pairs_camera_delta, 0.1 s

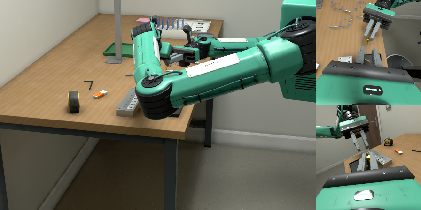R 41 -165 1935, -62 30 -73, -79 -17 59, 11. L 18 -156 1874, 29 34 90, 92 16 -35, 22. Camera 1534, 1 -92 -39

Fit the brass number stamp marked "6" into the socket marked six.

R: position x=-15 y=+8 z=-12 rotation rx=-1.1 ry=+6.9 rz=+4.2 grip=-11 | L: position x=-14 y=-4 z=-49 rotation rx=+0.4 ry=-4.5 rz=-2.2
